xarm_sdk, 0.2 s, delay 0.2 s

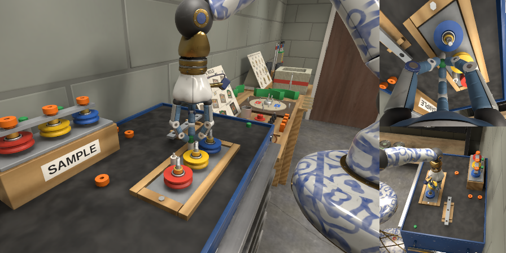R 464 155 62, 0 0 -100, -51 86 0, 12, tips 0 -14 146, 11 6 147, -13 7 146. Base. Camera 234 569 295, 45 -79 -41, -87 -50 1
arm.set_servo_cartesian([463.7, 155.2, 61.8, -179.9, 0.1, -149.5])
arm.set_gripper_position(72)
arm.move_thumb(0.0, -14.1, 146.4)
arm.move_index(11.5, 6.2, 147.0)
arm.move_middle(-13.3, 7.0, 146.5)
base.move(0.0, 0.0, 0.0)

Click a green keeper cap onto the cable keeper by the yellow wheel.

arm.set_servo_cartesian([463.9, 155.4, 62.5, -179.9, 0.1, -148.5])
arm.set_gripper_position(104)
arm.move_thumb(0.0, -16.4, 146.8)
arm.move_index(13.9, 7.2, 147.3)
arm.move_middle(-15.9, 8.5, 146.9)
base.move(0.0, 0.2, 0.0)
